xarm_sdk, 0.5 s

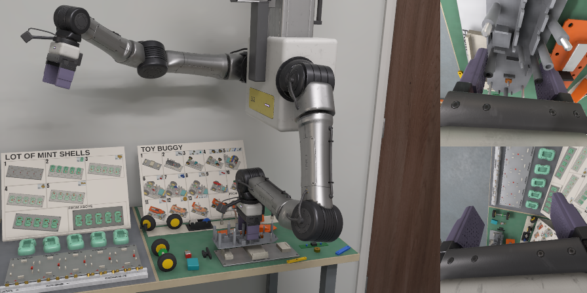R 704 19 1334, 29 11 -95, 34 -94 0, 94. L 150 87 854, 0 0 -100, 1 -100 0, 65. Base. Camera 659 1392 1496, -29 -92 -25, -96 29 2
right.set_servo_cartesian([703.9, 19.4, 1333.9, -180.0, -18.0, 20.2])
right.set_gripper_position(850)
left.set_servo_cartesian([150.2, 86.8, 853.8, 179.9, -0.2, 0.4])
left.set_gripper_position(592)
base.move(0.0, 0.0, 0.0)

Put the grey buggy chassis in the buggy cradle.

right.set_servo_cartesian([703.4, 20.1, 1333.6, -179.9, -17.9, 20.1])
left.set_servo_cartesian([124.6, 113.8, 841.9, 179.9, -0.1, -0.2])
left.set_gripper_position(497)
base.move(0.1, -0.1, 0.0)
